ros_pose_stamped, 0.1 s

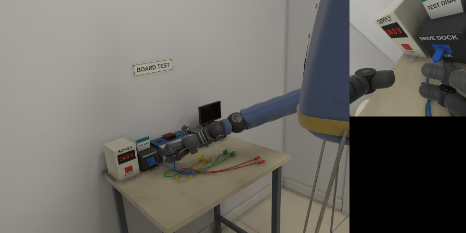R 771 -122 91, 71 61 -36, 31 -73 -61, 33, tips 0 -28 159, 15 27 160, -15 27 160. Base. Camera 53 648 585, 60 -74 -29, -79 -61 -10
pose: {position: {x: 0.7712, y: -0.1217, z: 0.0910}, orientation: {x: -0.824, y: 0.003, z: -0.431, w: 0.369}}
gripper: {position: 0.0327}
thumb: {thumb_x: 0.0000, thumb_y: -0.0283, thumb_z: 0.1586}
index: {index_x: 0.0152, index_y: 0.0270, index_z: 0.1602}
middle: {middle_x: -0.0152, middle_y: 0.0269, middle_z: 0.1599}
base: {forward: 0.0000, left: 0.0000, turn_left: 0.000}

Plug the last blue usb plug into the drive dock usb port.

pose: {position: {x: 0.7731, y: -0.1223, z: 0.0902}, orientation: {x: -0.806, y: 0.072, z: -0.436, w: 0.395}}
gripper: {position: 0.0325}
thumb: {thumb_x: 0.0000, thumb_y: -0.0280, thumb_z: 0.1586}
middle: {middle_x: -0.0152, middle_y: 0.0270, middle_z: 0.1598}
base: {forward: 0.0001, left: 0.0000, turn_left: 0.000}
